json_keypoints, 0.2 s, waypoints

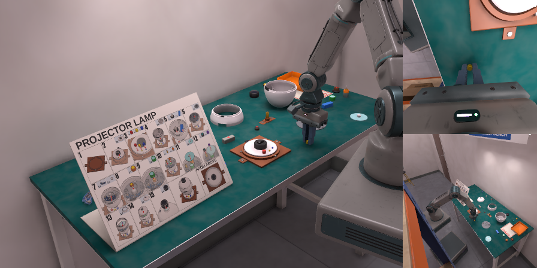R 398 -302 21, 0 -1 -100, 97 -26 0, 12. Base. Camera -89 977 790, 52 -70 -48, -82 -57 -5
{"arm": {"points": [398.6, -301.2, 140.6, 382.8, -297.8, 20.6, 413.8, -306.2, 20.6]}, "base": [0.0, 0.0, 0.000]}

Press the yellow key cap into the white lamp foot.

{"arm": {"points": [404.2, -292.7, 162.5, 394.2, -289.7, 42.5, 413.5, -295.0, 42.5]}, "base": [-0.1, 0.0, -0.001]}
